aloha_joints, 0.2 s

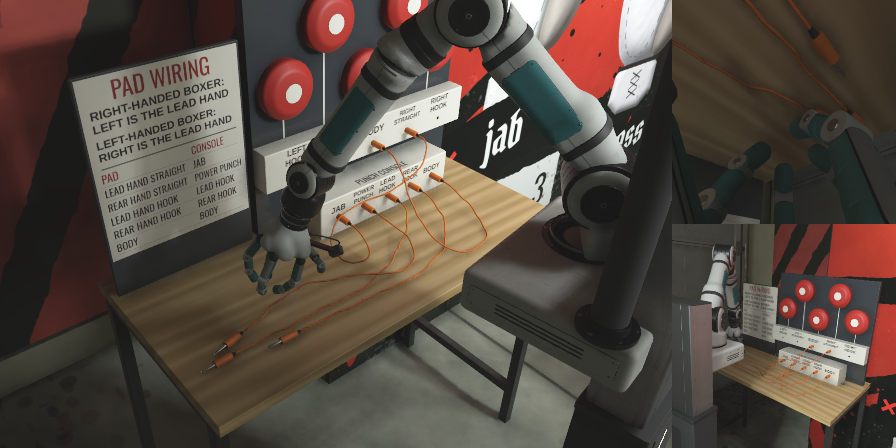R joints -29 35 113 22 14 -67, 544 295 113, 24 23 -94, 22 93 29, 104, tips 0 -119 127, 20 -6 147, 18 25 147, -18 25 147, -19 -6 147. Torso joints 761. Base. Camera -245 955 942, 56 -61 -56, -73 -68 1
[-0.507, 0.618, 1.967, 0.378, 0.242, -1.162, 0.66, 0.000, -0.119, 0.127, 0.020, -0.006, 0.147, 0.018, 0.025, 0.147, -0.018, 0.025, 0.147, -0.019, -0.006, 0.147, 0.761, 0.000, 0.000, 0.000]

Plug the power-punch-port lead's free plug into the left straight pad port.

[-0.584, 0.710, 1.871, 0.470, 0.244, -1.329, 0.66, 0.000, -0.119, 0.127, 0.020, -0.006, 0.147, 0.018, 0.025, 0.147, -0.018, 0.025, 0.147, -0.020, -0.005, 0.147, 0.761, 0.000, 0.000, 0.000]
